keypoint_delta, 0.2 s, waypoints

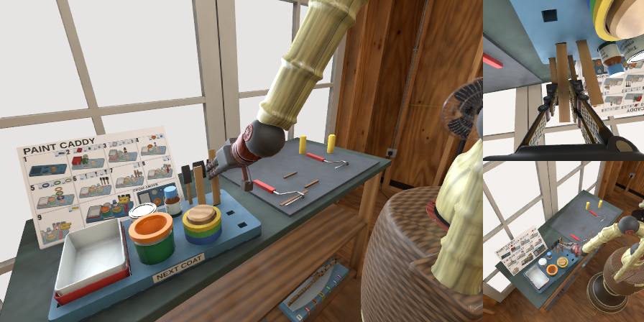R -92 280 617, -49 56 67, -84 -11 -53, 24. Base. Camera 1278, -2 38 93, 100 4 0

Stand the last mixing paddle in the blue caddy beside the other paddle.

R499502503480497487520502512
